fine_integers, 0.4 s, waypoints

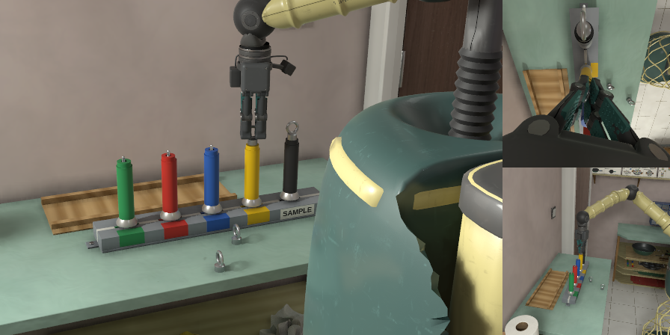R 774 -63 202, 0 0 -100, -95 32 0, 5. Base. Camera -543 507 709, 85 -37 -38, -39 -92 2
77384,-6285,20197,-18311,25518,29,518,0,0,0

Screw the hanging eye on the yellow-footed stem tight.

77317,-6207,20170,-18318,25511,34,3800,-1,0,4
